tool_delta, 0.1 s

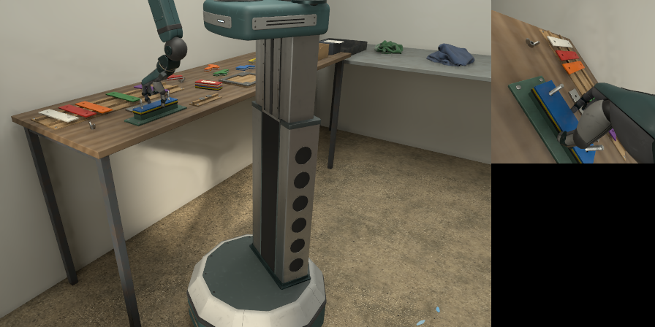R -339 426 1360, 3 99 14, -91 -3 41, 29, tips 14 16 124, 15 76 126, 6 45 63. Base. Camera 1325, 0 45 89, 100 1 0

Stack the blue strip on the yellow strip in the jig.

R500500500500500500503t500498500i500503500m500500501 B500500500
